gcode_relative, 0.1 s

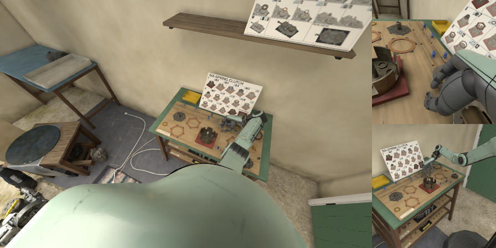R 658 -21 52, -33 24 -91, 66 75 -4, 12, tips 19 34 149, 21 78 150, 8 53 89, -13 49 80. Base. Camera 55 21 834, 53 25 -81, 43 -90 0

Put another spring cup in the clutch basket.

G91 G1 X-1.3 Y0.2 Z-5.8 A0.0 B0.0 C0.0 S11.6
